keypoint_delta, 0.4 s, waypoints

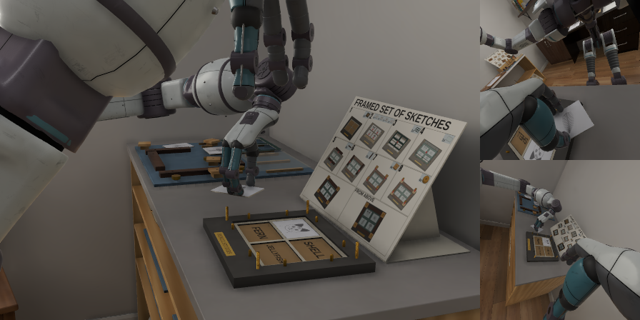R 31 47 567, 0 100 0, 38 0 93, 119, tips 21 -14 152, 30 130 154, 6 130 155. L 6 329 1120, 1 100 -1, 53 0 85, 49, tips 21 -22 153, 30 -90 155, 6 -94 155. Base. Camera 427, 0 24 97, 100 0 0

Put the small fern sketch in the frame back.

R500500500500500500500500500t500500500i500500500m500500500 L534512416512499461484499540t501493499i500505499m500503499
